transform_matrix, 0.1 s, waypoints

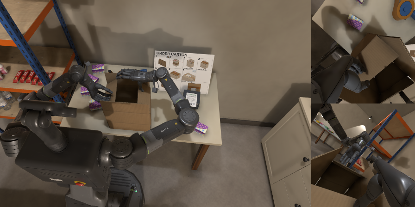R 476 -149 1122, 3 57 -82, 3 82 57, 96, tips 15 -37 105, 21 130 107, 4 130 108, -13 131 104, -31 125 83. L 420 -42 1092, -2 -92 -39, -2 -39 92, 27, tips 15 -24 125, 21 -65 124, 4 -68 125, -12 -70 122, -28 -72 109. Base. Camera -278 -391 2047, 57 6 -82, 11 -99 0
right matrix: -0.999 0.025 0.026 0.476 0.035 0.824 0.566 -0.149 -0.007 0.566 -0.824 1.122; gripper: 0.096; thumb: 0.015 -0.037 0.105; index: 0.021 0.130 0.107; middle: 0.004 0.130 0.108; ring: -0.013 0.131 0.104; little: -0.031 0.125 0.083
left matrix: 1.000 -0.016 -0.022 0.420 -0.027 -0.390 -0.921 -0.042 0.006 0.921 -0.390 1.092; gripper: 0.027; thumb: 0.015 -0.024 0.125; index: 0.021 -0.065 0.124; middle: 0.004 -0.068 0.125; ring: -0.012 -0.070 0.122; little: -0.028 -0.072 0.109
base: 0.000 0.000 0.000

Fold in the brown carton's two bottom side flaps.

right matrix: -0.999 0.030 0.014 0.473 0.033 0.918 0.396 -0.119 -0.001 0.396 -0.918 1.072; thumb: 0.016 -0.036 0.107; middle: 0.004 0.131 0.108; ring: -0.013 0.132 0.104; little: -0.031 0.125 0.084
left matrix: 1.000 -0.019 -0.023 0.419 -0.030 -0.552 -0.833 -0.052 0.003 0.834 -0.552 1.058; gripper: 0.034; index: 0.021 -0.076 0.126; middle: 0.004 -0.072 0.127
